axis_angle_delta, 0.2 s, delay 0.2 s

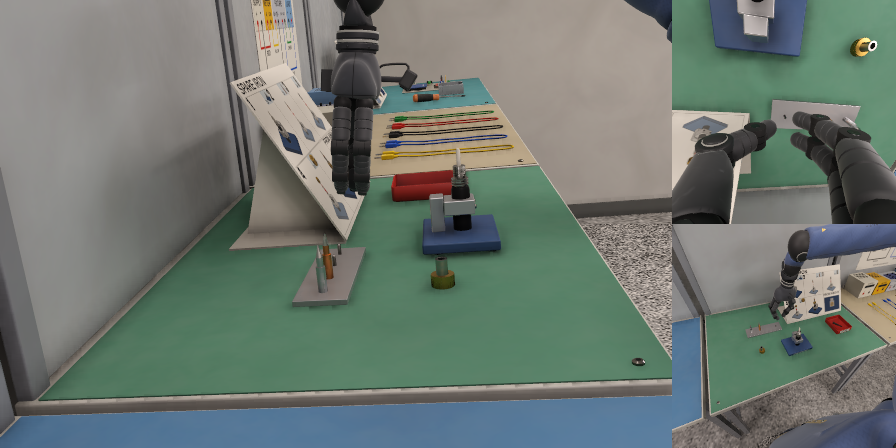R 676 48 117, 9 14 -99, -22 97 12, 19, tips 0 -21 177, 15 20 178, -15 20 178. Base. Camera 353 1046 337, 33 -91 -26, -95 -31 -11

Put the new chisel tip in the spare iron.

position: 0.4 9.2 -0.4; rotation: -0.17 0.99 -0.02 5.8; gripper: 1.9; thumb: 0.0 0.0 0.0; index: 0.0 0.0 0.0; middle: 0.0 0.1 0.0
base: 0.0 0.0 0.0
